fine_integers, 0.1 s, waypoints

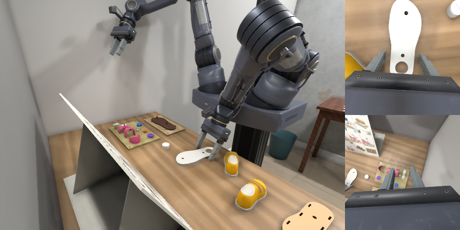R 500 -353 1155, 54 21 -82, 36 -93 0, 35. L 321 65 796, 41 -7 -91, -18 -98 0, 79. Base. Camera 767 447 1173, -55 -75 -37, -81 59 2
49968,-35336,115533,-28417,-5309,-9015,3520,32054,6516,79575,30213,-2802,6534,7900,0,0,0

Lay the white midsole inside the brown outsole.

49964,-35342,115531,-28374,-5448,-9016,3520,32062,6529,79530,30237,-2820,6581,3900,29,34,0
